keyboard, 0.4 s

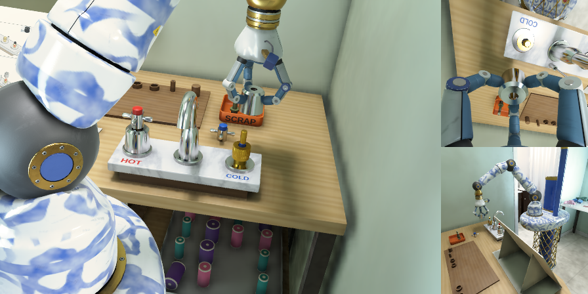R 97 367 788, 0 100 1, -93 0 37, 40, tips 0 -30 133, 24 13 132, -24 13 132. Base. Camera 1372, 5 52 85, 100 -10 0

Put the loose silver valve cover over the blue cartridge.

> a11 r2 s54 x15
